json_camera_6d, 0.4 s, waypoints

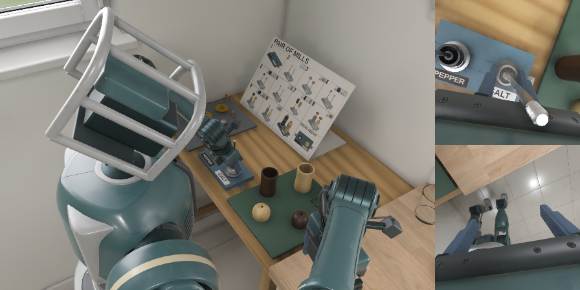R 193 235 728, -2 75 66, 32 63 -71, 110. L 52 68 1331, 32 51 80, 62 53 -58, 34. Base. Camera 977, 2 -75 -66
{"right": {"position": [0.193, 0.235, 0.728], "rotation": [0.948, -0.198, 0.249, 0.318, 0.628, -0.711], "gripper": 0.110}, "left": {"position": [0.052, 0.068, 1.331], "rotation": [0.719, -0.680, 0.147, 0.617, 0.527, -0.585], "gripper": 0.034}, "base": [0.000, 0.000, 0.000]}

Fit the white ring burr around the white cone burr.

{"right": {"position": [0.193, 0.235, 0.728], "rotation": [0.948, -0.198, 0.249, 0.318, 0.627, -0.711], "gripper": 0.110}, "left": {"position": [0.052, 0.069, 1.332], "rotation": [0.719, -0.680, 0.146, 0.617, 0.527, -0.585], "gripper": 0.048}, "base": [0.000, 0.000, 0.000]}
